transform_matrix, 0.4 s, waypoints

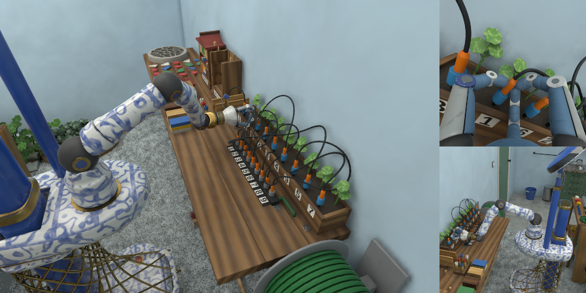R 746 231 135, 100 -1 -2, -1 -100 8, 10, tips 0 -17 132, 9 8 130, -6 8 129. Base. Camera 279 -726 750, 24 76 -61, 95 -32 -3
matrix: 0.025 -0.005 1.000 0.746 0.077 -0.997 -0.007 0.231 0.997 0.077 -0.024 0.135; gripper: 0.010; thumb: 0.000 -0.017 0.132; index: 0.009 0.008 0.130; middle: -0.006 0.008 0.129
base: 0.000 0.000 0.000

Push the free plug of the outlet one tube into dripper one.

matrix: 0.025 -0.006 1.000 0.746 0.078 -0.997 -0.008 0.230 0.997 0.078 -0.024 0.135; gripper: 0.039; thumb: 0.000 -0.025 0.132; index: 0.024 0.013 0.133; middle: -0.025 0.014 0.133
